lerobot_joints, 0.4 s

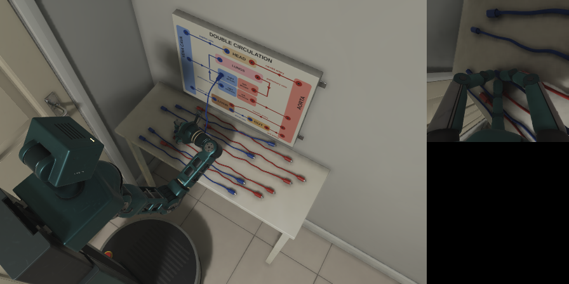R joints 6 20 94 86 -92 114, 501 169 28, 7 70 -71, -7 -70 -71, 11, tips 0 -15 151, 11 7 150, -11 6 150. Torso joints 460. Base. Camera 30 -455 1262, 37 33 -87, 64 -76 -2
{"j1.pos": 6.1, "j2.pos": 19.9, "j3.pos": 94.2, "j4.pos": 85.6, "j5.pos": -92.3, "j6.pos": 114.2, "grip.pos": 7, "thumb_x.pos": 0.0, "thumb_y.pos": -15.1, "thumb_z.pos": 150.9, "index_x.pos": 11.3, "index_y.pos": 6.5, "index_z.pos": 150.1, "middle_x.pos": -11.1, "middle_y.pos": 6.4, "middle_z.pos": 150.3, "t1.pos": 460.5, "forward.pos": 0.0, "left.pos": 0.0, "turn_left.pos": 0.0}

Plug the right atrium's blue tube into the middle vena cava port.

{"j1.pos": 6.5, "j2.pos": 18.3, "j3.pos": 96.0, "j4.pos": 85.7, "j5.pos": -92.7, "j6.pos": 114.4, "grip.pos": 16, "thumb_x.pos": 0.0, "thumb_y.pos": -18.2, "thumb_z.pos": 152.6, "index_x.pos": 17.7, "index_y.pos": 9.9, "index_z.pos": 152.7, "middle_x.pos": -19.0, "middle_y.pos": 10.9, "middle_z.pos": 154.1, "t1.pos": 460.2, "forward.pos": -0.1, "left.pos": 0.0, "turn_left.pos": 0.0}
